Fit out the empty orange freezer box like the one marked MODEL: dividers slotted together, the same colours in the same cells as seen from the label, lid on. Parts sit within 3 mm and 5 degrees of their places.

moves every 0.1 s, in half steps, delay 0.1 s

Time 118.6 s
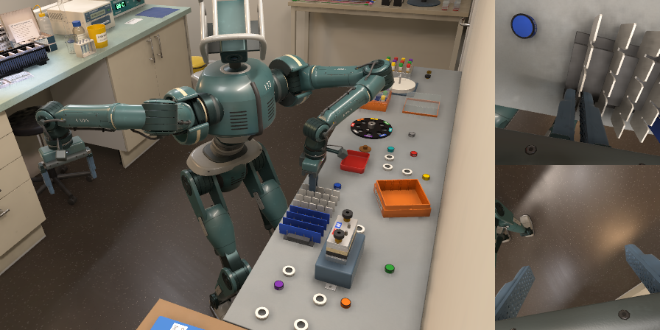C534 R366685514500600500418500442110e440626498 L543722546499600499458499409003e598646593

hold
L500498500
L500490500
L500478500
L500460500e497472509
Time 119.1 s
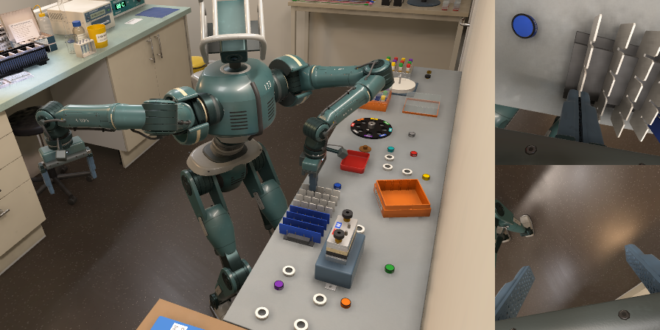C534 R366685514500600500418500442110e440626498 L543721546499600499458499409001e599645593

L500444500
L503432500
L508428500500504500500
L523438496500510500500
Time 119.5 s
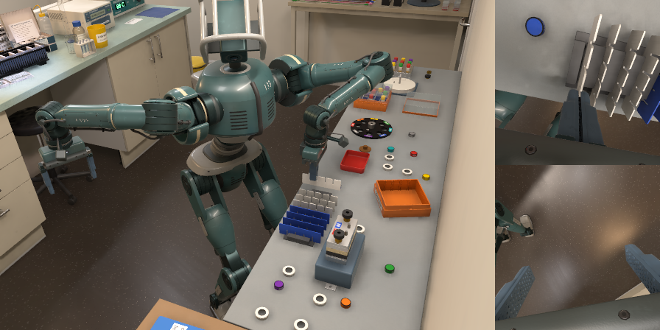C534 R366685514500600500418500442110e440626498 L543710546499600499458499409001e598639596

L539456496500516500500
L558476494500524500500
L572488491500532500500
L579494492501536499500
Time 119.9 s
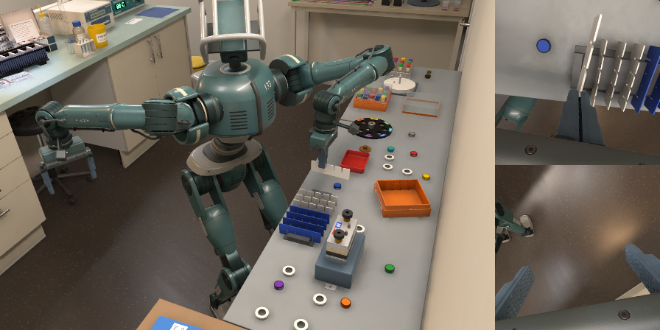C534 R366685514500600500418500442110e440626498 L551699545499600499447499415001e601637603

L580498493501536499500e518512536
L582498492500536500500e515510533
L582496492500536500500
L580498490500536500500
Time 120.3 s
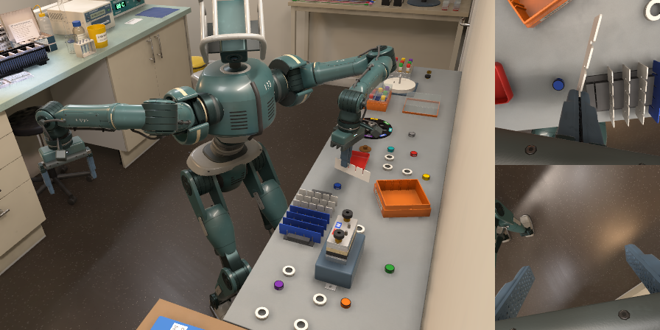C534 R366685514500600500418500442110e440626498 L569698544499600500427499432001e605641610

L580498490499536499500
L580498490499536499500
L582496492500536500500
L580498493500536500500
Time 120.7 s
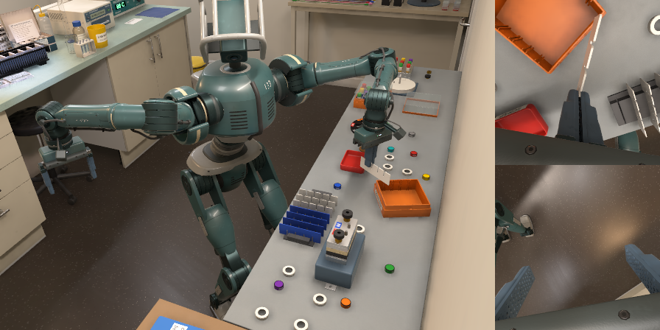C534 R366685514500600500418500442110e440626498 L587697542499600499411499454001e607644615

L582498492499536499500
L580496490499536499500e500502497
L578496491500536500500e497496492
L572498491501532499500e497502489
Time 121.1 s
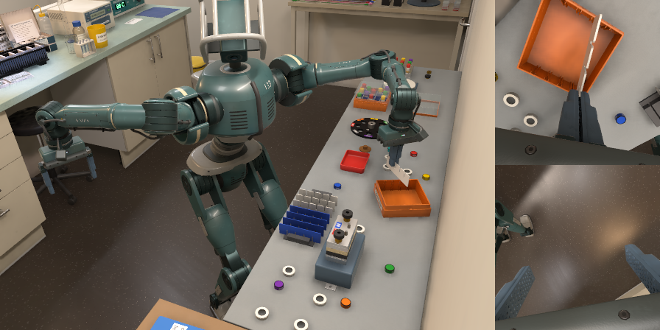C534 R366685514500600500418500442110e440626498 L605697540499600500402499480001e608646616

L563498494500528497500
L544498497499520499500
L525498496499512499500
L511500497
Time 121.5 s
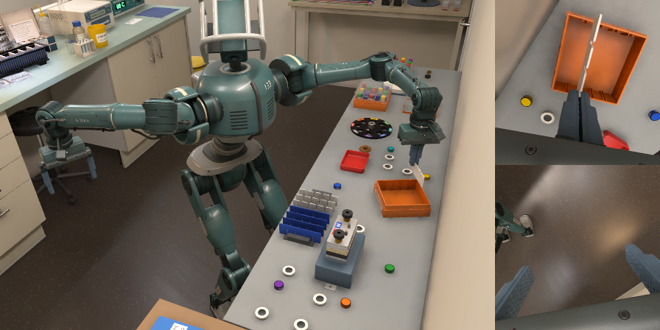C534 R366685514500600500418500442110e440626498 L618696539499600500400499500001e607647613

hold
L500500500
hold
L500500500
L500506500
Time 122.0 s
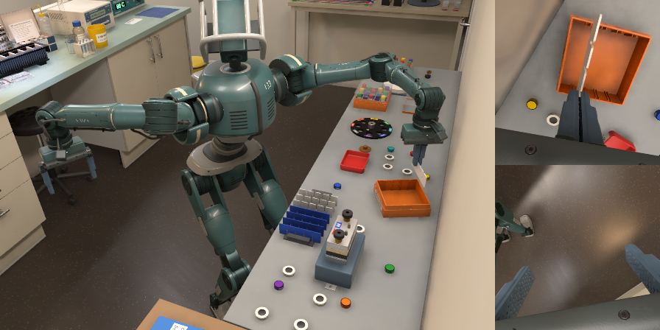C534 R366685514500600500418500442110e440626498 L620696539500600500400500502001e607647613

L501516501
L500530503
L500540503
L501544501500502500500
